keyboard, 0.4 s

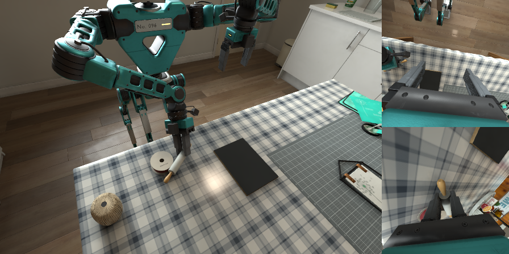R 14 542 381, 20 79 -58, 78 -48 -39, 25. L 181 313 621, 0 100 0, 88 0 47, 94. Camera 574, 6 73 68, 100 -8 0

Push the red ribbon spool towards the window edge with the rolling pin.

R> d1 r30 s19 e2 x25
